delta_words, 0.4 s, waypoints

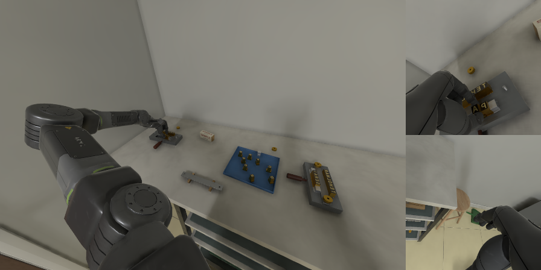R 458 262 -245, 0 100 0, 82 0 57, 96, tips 15 -12 123, 21 106 124, 4 106 125, -13 107 122, -28 104 102. L -260 451 676, 4 99 11, -32 11 -94, 1, tips 16 -36 124, 17 -59 126, 7 -45 63, -10 -42 56, -22 -42 51. Base. Head 56 32. Camera 503, -4 57 82, 100 7 0

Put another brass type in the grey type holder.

R away 1 tipaway 0 L right 2 down 8 away 2 tipnear 4 tipleft 2 close 1t502486496i501514495m500500501r500500501l500500500 B500500500
